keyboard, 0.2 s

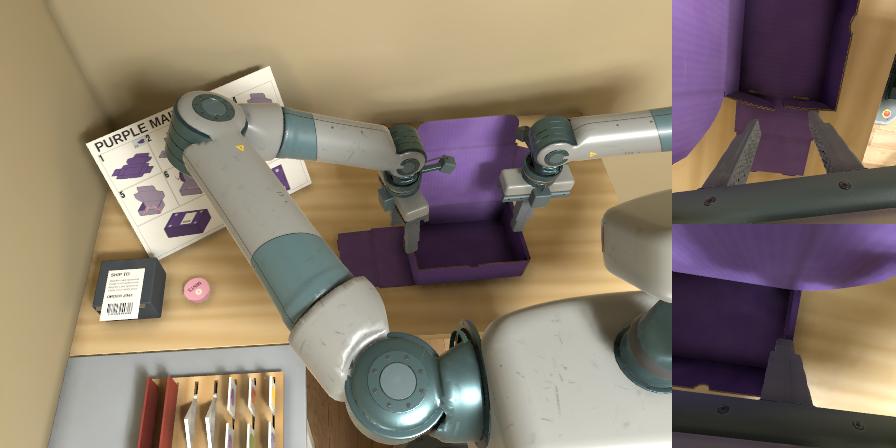R 356 991 659, 0 100 0, 100 0 8, 0. L 110 973 629, 8 100 0, 35 -3 -94, 64. Base. Camera 1081, -3 83 56, 100 3 0

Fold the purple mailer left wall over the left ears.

R> a1 f9 L> a25 f1 s7 k1 q19 x26
